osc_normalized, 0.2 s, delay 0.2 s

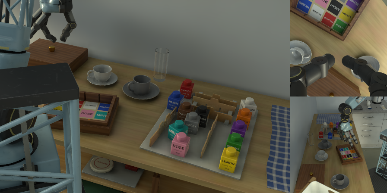R 595 -228 290, 0 0 -100, 0 100 0, 12, tips 0 -19 176, 30 123 158, 0 16 178, -30 124 157. Base. Camera -724 -27 849, 78 -34 -53, -36 -93 7

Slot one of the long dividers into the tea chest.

[0.000, 0.000, 0.000, 0.000, 0.000, 0.000, 0.84, 0.000, 0.000, 0.000, 0.000, 0.000, 0.000, 0.000, 0.000, 0.000, 0.000, 0.000, 0.000, 0.000, 0.000, -0.189]
